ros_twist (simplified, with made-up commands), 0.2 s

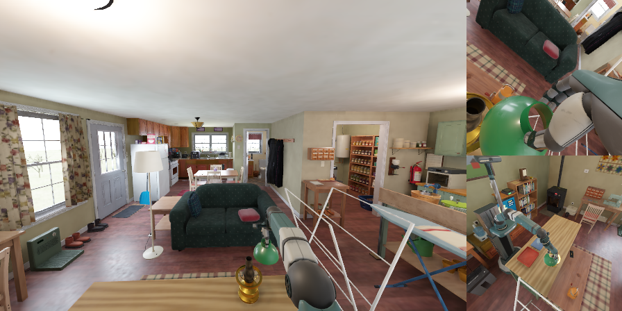R 794 -100 307, 0 0 -100, 99 -16 0, 46, tips 15 16 124, 21 77 125, 4 77 125. Camera 31 163 851, 99 -11 -10, -11 -99 0

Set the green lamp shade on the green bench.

twist: {linear: {x: -0.013, y: -0.169, z: -0.153}, angular: {x: 0.01, y: 0.00, z: -0.23}}
gripper: {position: 0.031}
thumb: {thumb_x: 0.000, thumb_y: 0.000, thumb_z: 0.000}
index: {index_x: 0.000, index_y: 0.000, index_z: 0.000}
middle: {middle_x: 0.000, middle_y: 0.000, middle_z: 0.000}
